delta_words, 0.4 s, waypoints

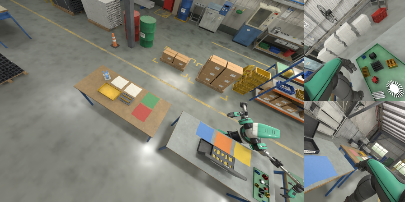R 1479 1422 595, -43 90 -2, -90 -43 -3, 96, tips 15 -12 123, 21 106 124, 4 106 125, -13 107 122, -28 104 102. L 1936 1546 -390, 0 100 0, 52 -1 86, 60, tips 15 -9 124, 24 -84 125, 7 -84 125, -10 -40 66, -21 -39 60. Base. Camera 1737, 11 86 49, 99 -12 0

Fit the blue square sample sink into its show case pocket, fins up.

R right 0 L left 39 down 26 near 44 ccw 2 close 14t500493500i500508500m500508500r500500500l500500500 B500500500
